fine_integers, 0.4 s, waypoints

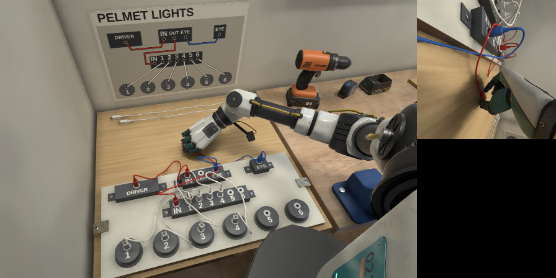R 452 -390 15, 65 -2 -76, 8 100 5, 9, tips 15 29 124, 15 64 126, 6 43 74, -10 40 66, -21 39 60. Base. Camera 170 93 677, 27 -61 -74, -89 -45 4
45221,-39043,1537,1207,24365,217,945,1461,2924,12447,1513,6397,12569,648,4339,7424,-976,4043,6621,-2112,3895,5960,0,0,0

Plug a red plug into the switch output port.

45278,-39086,1366,1193,24376,228,0,1470,3633,12453,1563,5470,12587,640,4353,7385,-981,4044,6536,-2087,3887,5961,3,2,2
